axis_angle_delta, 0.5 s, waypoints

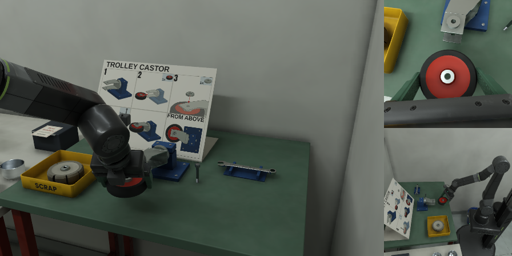R 473 -16 70, 49 26 -83, 47 -88 0, 99. Base. Camera -78 -539 518, 79 48 -38, 52 -85 0

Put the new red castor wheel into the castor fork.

position: 4.2 1.9 0.0; rotation: 0.25 -0.42 0.87 1.0; gripper: 8.9
base: 0.0 0.0 0.0
